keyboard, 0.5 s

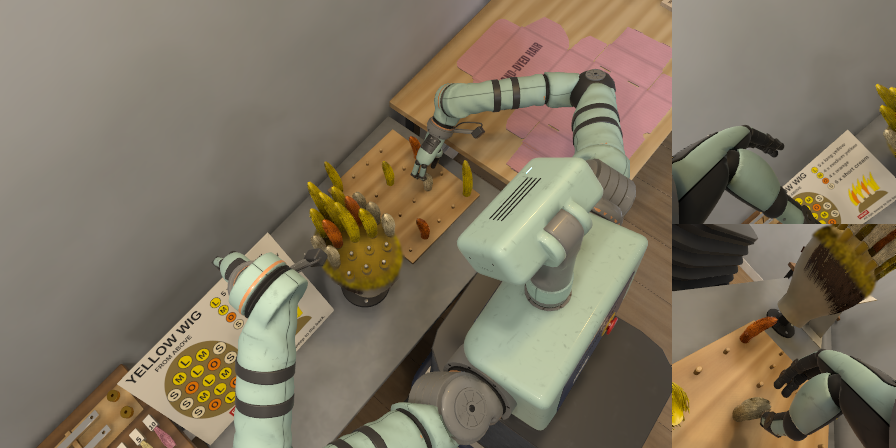R 86 1204 678, 0 100 0, -72 0 -70, 28, tips 13 19 104, 20 59 105, 5 59 105. L -217 762 252, 0 100 0, 79 0 -61, 81, tips 13 10 103, 18 -89 104, 3 -90 105. Base. Camera 1302, -11 91 41, 99 12 0

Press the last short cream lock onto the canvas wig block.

R> d2 f31 s2 e1 x13 thumb 0 11 -2 index 0 -5 0 middle 0 -6 -1
